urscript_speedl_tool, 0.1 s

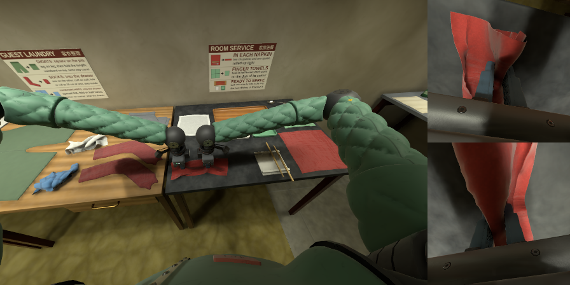R -30 603 423, -1 100 4, 10 4 -99, 17. L -156 604 415, 0 100 5, -10 -5 99, 14. Base. Head -7 46. Camera 1431, 0 72 69, 100 0 0

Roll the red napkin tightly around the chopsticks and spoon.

speedl(in_tool([-0.005, -0.046, -0.054, 0.29, -0.01, 0.02]), a=5) # right
rq_move(221) # right
speedl(in_tool([0.004, 0.047, -0.057, -0.28, -0.02, 0.00]), a=5) # left
rq_move(227) # left
set_base([0.000, 0.000, 0.00])
set_head([0.00, 0.00])
